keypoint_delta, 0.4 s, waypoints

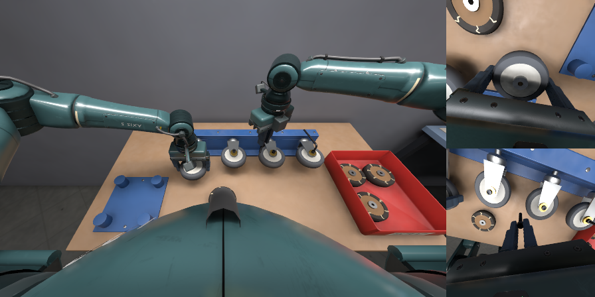R 130 348 327, 0 100 0, 87 0 49, 12. L -110 468 302, 0 100 0, -100 0 0, 99. Base. Head 0 50. Camera 549, 0 77 64, 100 0 0

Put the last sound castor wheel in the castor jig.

R500500500510500506489500495 L500500515514500502489499503 B500500500 E501500
